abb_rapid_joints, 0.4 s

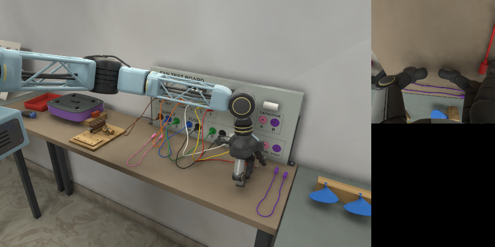R joints 1 106 -86 83 -81 -75 106, 588 -549 15, -11 -17 -98, 98 -19 -7, 22, tips 0 -24 158, 30 125 157, 0 21 160, -30 125 157. Torso joints 644. Camera -171 -590 601, 84 29 -45, 34 -94 2
MoveAbsJ [0.6,106.3,-86.3,83.4,-81.3,-75.2,106.2], vmax, fine, tool0;
g_MoveTo 22.5;
Set_thumb [0.0,-24.4,157.6];
Set_index [30.3,125.0,156.5];
Set_middle [0.0,21.4,159.8];
Set_ring [-30.3,124.8,157.0];
Set_torso [644.4];

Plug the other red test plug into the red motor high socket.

MoveAbsJ [-0.8,108.5,-86.5,89.9,-78.4,-71.8,100.4], vmax, fine, tool0;
g_MoveTo 22.1;
Set_thumb [0.0,-24.3,157.7];
Set_index [30.3,124.6,157.3];
Set_middle [0.0,21.1,159.8];
Set_ring [-30.3,124.3,156.5];
Set_torso [646.1];
